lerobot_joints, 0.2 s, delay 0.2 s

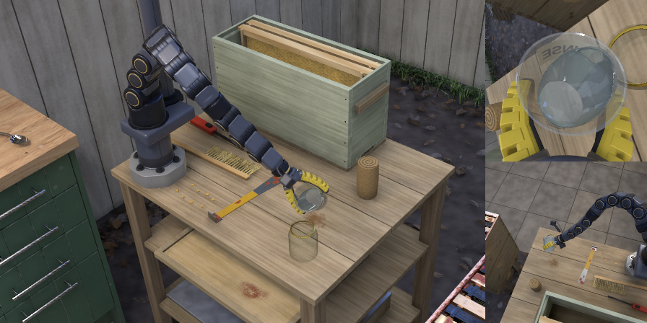R joints -13 15 23 28 162 6 24, 517 69 129, 65 29 -71, -37 -69 -62, 56. Camera 1282 -848 1178, -58 54 -61, 72 69 -8
{"j1.pos": -13.3, "j2.pos": 15.1, "j3.pos": 23.5, "j4.pos": 27.9, "j5.pos": 161.7, "j6.pos": 5.5, "j7.pos": 24.4, "grip.pos": 64}

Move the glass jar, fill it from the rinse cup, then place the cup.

{"j1.pos": -15.2, "j2.pos": 15.4, "j3.pos": 25.4, "j4.pos": 27.4, "j5.pos": 158.8, "j6.pos": 5.6, "j7.pos": 32.4, "grip.pos": 52}
